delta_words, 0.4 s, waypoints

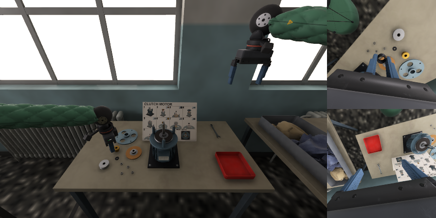R 344 164 511, 0 100 0, -100 0 0, 110. L -277 516 463, 0 100 0, -55 0 84, 24. Base. Head 0 30. Camera 705, 0 51 86, 100 0 0

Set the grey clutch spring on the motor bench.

R right 0 tipaway 0 L left 25 down 115 near 9 ccw 5 close 24 B500500500 E499500
